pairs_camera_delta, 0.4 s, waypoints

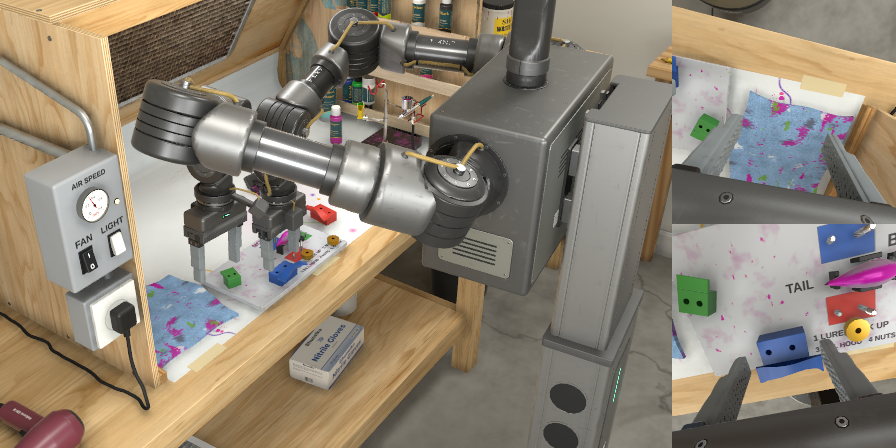R -107 60 1702, 0 85 53, 57 -44 69, 69. L -209 72 1536, -4 88 47, -59 37 -72, 78. Base. Camera 1025, -1 -85 -53

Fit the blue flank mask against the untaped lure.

R: position x=+0 y=+30 z=+19 rotation rx=-0.1 ry=+0.0 rz=-0.1 | L: position x=+0 y=+0 z=+0 | base forward=+0 left=+0 turn_left=+0.0
